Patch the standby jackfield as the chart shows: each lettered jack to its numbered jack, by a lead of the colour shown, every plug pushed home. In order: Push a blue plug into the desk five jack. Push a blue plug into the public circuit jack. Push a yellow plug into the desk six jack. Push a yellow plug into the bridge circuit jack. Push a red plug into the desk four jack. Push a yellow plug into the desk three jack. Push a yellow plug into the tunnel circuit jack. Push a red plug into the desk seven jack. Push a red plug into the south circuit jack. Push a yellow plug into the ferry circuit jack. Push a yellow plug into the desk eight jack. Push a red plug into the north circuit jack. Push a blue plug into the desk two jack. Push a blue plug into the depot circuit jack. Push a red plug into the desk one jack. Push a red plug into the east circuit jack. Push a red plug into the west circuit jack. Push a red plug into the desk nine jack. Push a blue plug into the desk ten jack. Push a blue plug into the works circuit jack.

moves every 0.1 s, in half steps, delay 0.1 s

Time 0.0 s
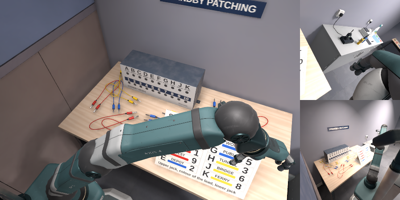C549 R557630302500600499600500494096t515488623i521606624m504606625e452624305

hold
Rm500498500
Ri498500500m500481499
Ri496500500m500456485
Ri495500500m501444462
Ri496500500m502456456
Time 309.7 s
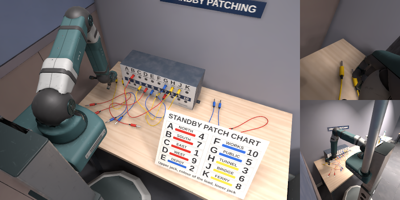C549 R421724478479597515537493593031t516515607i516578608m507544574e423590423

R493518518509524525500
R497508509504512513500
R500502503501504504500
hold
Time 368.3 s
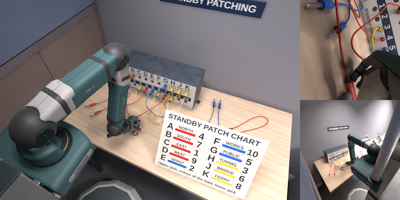C549 R466741401544590498511496599012t517528606i518565607m506544574e457608393

Rt501502501
Ri500495501
Rt501503501i500496501
Rt501503500i500495500
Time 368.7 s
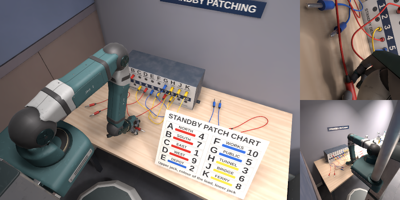C549 R466741401544590498511497599008t517530606i518562608m506544574e457608393

Rt501500500i501495500
Rt501500499i500498499
Rt501503499i500497499m500500497
Rt501504498i500497498
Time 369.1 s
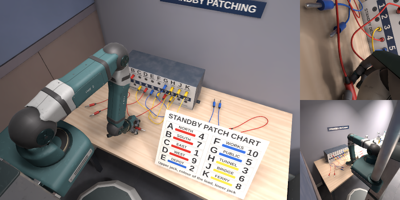C549 R466741402544590499511496599006t517531606i518559607m506544574e457608393

Rt501504499m500500497
Rt501504499i501495499m500500497
Rm500500497
hold
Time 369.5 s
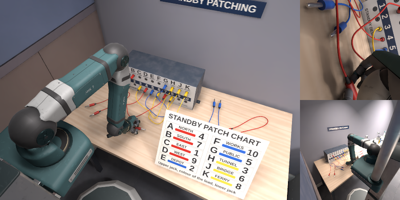C549 R466741401544590498511497599004t517533605i518559607m506544570e457608393

Rm500500497
Rt501505498i501493498m500500497
Rt502512494i502487493m500500497
R503500500t503519489i504481488m500500497
R503484500t503520488i504481488m500501498
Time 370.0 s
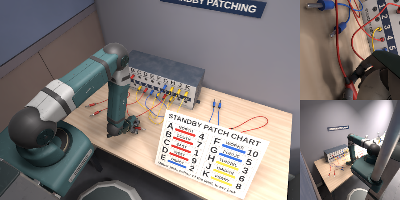C549 R466741401544590498511497599003t517534606i518558607m506544566e457608393

R500462500t503520489i504482489m500501498
R496440501496496499500t502515492i503485492m500501498
R490426507491488497500t502511495i502489495m500501497
R479414519480474494500t502510495
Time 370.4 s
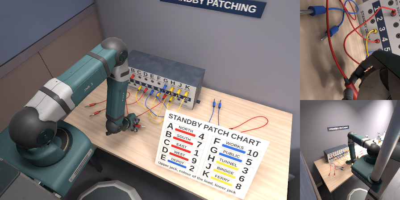C549 R466734402544590498509498600002t517534606i519558607m506545564e456600392

R466408526470460493500m500500499
R459404530465454493500t502513493i502487492
R458408531465452493500t502515492i502485491m500500501
R454422539467448493500t503517490i503483489
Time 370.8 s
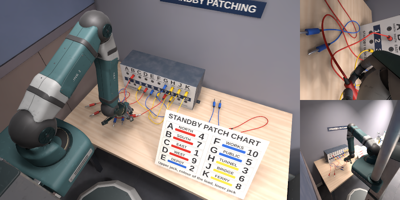C549 R460715406550587493484517597003t517534606i519558608m506545562e446575390

R448440547470446493500t504519489i503482488
R441460557473446493500t504521487i503480486
R437474561473446493500
R434482564476446493500
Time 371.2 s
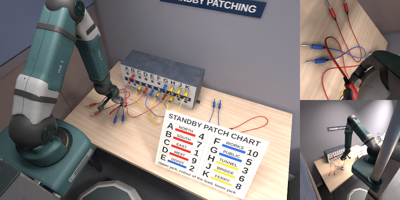C549 R449701416557582495451539578002t517534606i518557607m506546562e431558385

R433484568476444493500
R436488577479446493500
R448496584480454494500
R478514591487470496500
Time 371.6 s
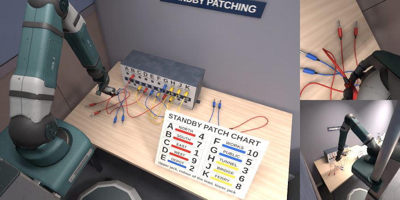C549 R437698431562578506428553545002t517534606i519557607m506546562e420557387

R506530596494484497500
R522536589
R529532579499500499500
R529526568
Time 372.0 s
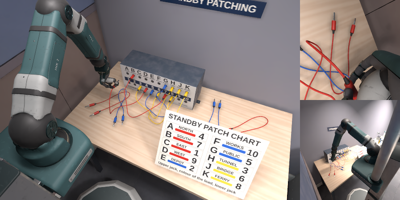C549 R436703450562577510424558530002t517535606i519557607m506546562e419568395

R527520561
R526516551
R522512541
R511506523501498499500
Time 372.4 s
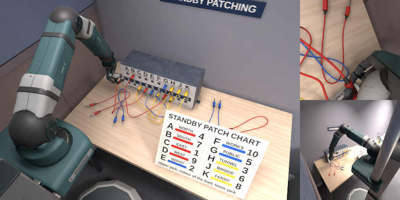C549 R442707464563577509424558530002t517535606i519557607m506546562e422579401

hold
Rt503519489i503482488
Rt503515492i503485491m500500499
R500500503t503511495i502488494
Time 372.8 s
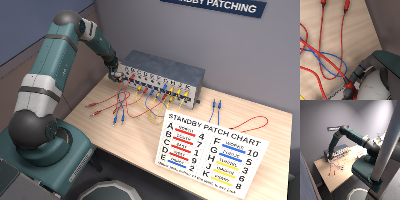C549 R444708466563577510424558529002t517535606i519557607m506546562e423582401

R504500510499502501500t502509496i501490495
R507500516496504501500
R510500515496504501500m500500501
R509500514
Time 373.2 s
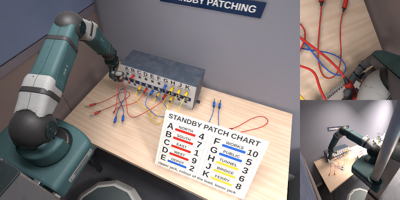C549 R445708468563577508424558530003t517534606i518558608m506546561e423583402

R507500513
R507498513500500500500t502511495i503489494
Rt502513493i503487492
Rt502515492i503485491
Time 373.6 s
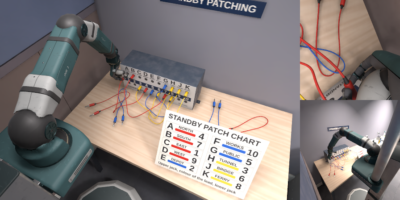C549 R446708471563578506425559530003t518534606i519557608m506546562e424586403

Rt501511494i500488493
Rt501509496i501491495
hold
R501500501i501490494
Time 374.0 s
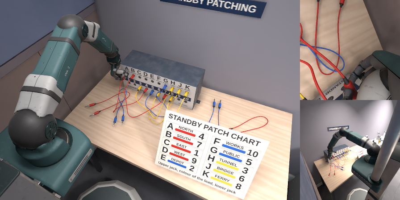C549 R446708471563578506425559530003t518534606i519557608m506546562e424586403

R503500506
R503498508504498499500
R503498508506496497500
R503498508507496499500t502510495i502489494
